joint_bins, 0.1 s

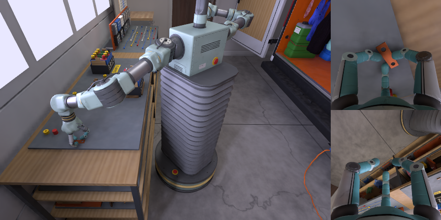R joints 121 84 -109 125 -122 121 108, 329 -421 232, 0 0 -100, 33 94 0, 34, tips 0 -25 146, 22 12 147, -22 12 147. L joints 103 113 -124 84 -120 82 97, 128 717 13, -6 4 -100, -83 56 7, 23, tips 0 23 133, 15 -10 131, -15 -11 131. Torso joints 377. Base. Camera -625 749 729, 60 -49 -64, -63 -78 1

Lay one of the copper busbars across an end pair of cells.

128 128 128 128 128 128 128 62 128 128 128 128 128 128 128 128 128 125 129 132 133 126 130 128 16 128 128 128 128 128 128 128 128 128 128 128 128 128
